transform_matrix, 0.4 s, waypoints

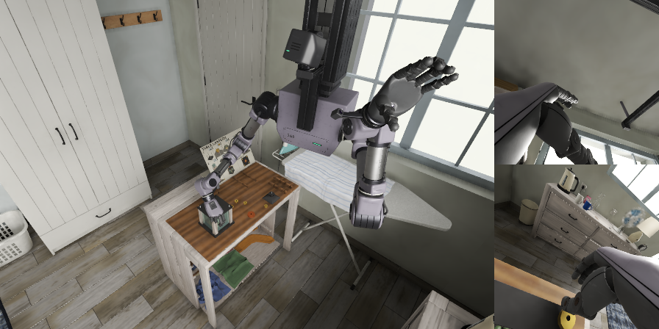R 306 -338 176, -1 0 -100, 34 94 0, 36, tips 21 23 124, 23 73 125, 5 73 125, -11 40 66, -27 38 60. L 512 331 1126, 86 44 25, 36 -18 -92, 96, tips 15 12 123, 26 -105 124, 5 -106 125, -16 -106 122, -40 -102 103. Base. Camera 1057 333 1322, -67 -43 -61, -55 84 0
right matrix: -0.939 0.344 -0.008 0.306 0.344 0.939 0.001 -0.338 0.008 -0.001 -1.000 0.176; gripper: 0.036; thumb: 0.021 0.023 0.124; index: 0.023 0.073 0.125; middle: 0.005 0.073 0.125; ring: -0.011 0.040 0.066; little: -0.027 0.038 0.060
left matrix: 0.360 0.360 0.861 0.512 -0.878 -0.180 0.443 0.331 0.314 -0.915 0.252 1.126; gripper: 0.096; thumb: 0.015 0.012 0.123; index: 0.026 -0.105 0.124; middle: 0.005 -0.106 0.125; ring: -0.016 -0.106 0.122; little: -0.040 -0.102 0.103
base: 0.000 0.000 0.000

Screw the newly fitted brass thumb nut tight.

right matrix: -0.941 0.338 -0.003 0.316 0.338 0.941 -0.003 -0.360 0.002 -0.004 -1.000 0.176; thumb: 0.013 0.022 0.124; ring: -0.012 0.040 0.065
left matrix: 0.359 0.361 0.861 0.512 -0.878 -0.180 0.443 0.331 0.315 -0.915 0.252 1.127
